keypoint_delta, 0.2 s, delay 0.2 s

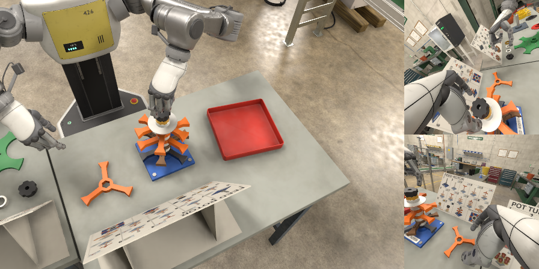R -357 772 494, 36 91 23, 54 0 -84, 34, tips 13 16 134, 17 85 135, 7 47 80, -11 44 71. L -68 717 578, 0 100 0, 42 0 91, 39, tips 12 -13 134, 17 -88 136, 7 -47 80, -11 -44 71. Base. Camera 997, 5 83 56, 100 -6 0

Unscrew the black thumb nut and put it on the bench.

R500500500498500504503500496t500500500i500500500m500500500r501500500 L496528499504501502496500496t500501500i500500500m500500500r500500500
